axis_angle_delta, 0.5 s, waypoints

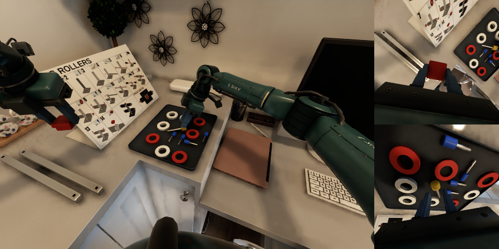R 594 -54 52, 1 40 -92, -100 1 0, 29. L 443 256 211, 29 0 -96, 0 -100 0, 41. Base. Head -7 40. Camera 114 -10 442, 76 -9 -64, -12 -99 0

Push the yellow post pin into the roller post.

right position: 0.0 0.0 -2.7; rotation: 0.33 -0.68 -0.66 0.2
left position: 0.0 0.0 0.0; gripper: 3.1
base: 0.0 0.0 0.0
